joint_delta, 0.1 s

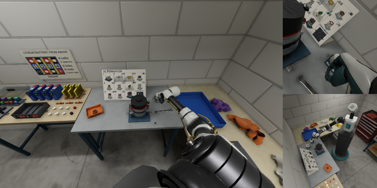R joints 11 46 72 43 -51 2, 465 -586 69, 0 0 -100, 97 -26 0, 1, tips 15 34 124, 17 57 125, 7 43 64, -9 41 57, -22 41 52. Torso joints 443. Base. Head -37 41. Camera 58 -57 733, 60 -45 -66, -60 -80 0

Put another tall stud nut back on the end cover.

R529515541561439416499t502511496i502489496m500501499r499501499l500501499 B500500500
